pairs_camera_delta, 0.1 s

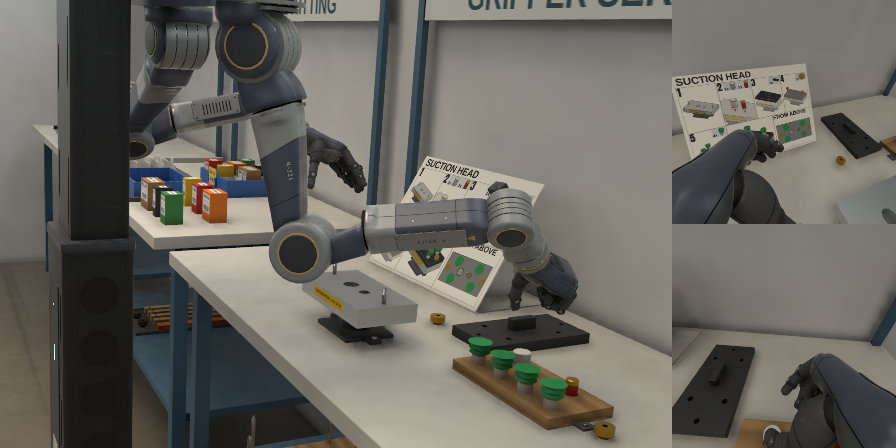R 321 129 1328, -15 71 69, 98 0 22, 27, tips 15 17 124, 15 76 125, 6 43 75, -10 40 66, -21 39 60. L 1 -86 1719, 19 91 -38, -92 3 -40, 96, tips 15 12 123, 21 -106 124, 4 -106 125, -13 -107 122, -28 -104 102. Base. Camera 514, 6 -98 -21

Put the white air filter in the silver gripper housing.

R: position x=+0 y=+33 z=+2 rotation rx=+0.8 ry=-3.1 rz=+0.2 grip=+1 thumb thumb_x=+0 thumb_y=+0 thumb_z=+0 index index_x=+1 index_y=+0 index_z=+0 middle middle_x=+0 middle_y=+1 middle_z=+0 ring ring_x=+0 ring_y=+0 ring_z=+0 little little_x=+0 little_y=+0 little_z=+0 | L: position x=+5 y=+21 z=-6 rotation rx=+0.3 ry=+1.5 rz=+0.0 | base forward=+0 left=+0 turn_left=+0.0
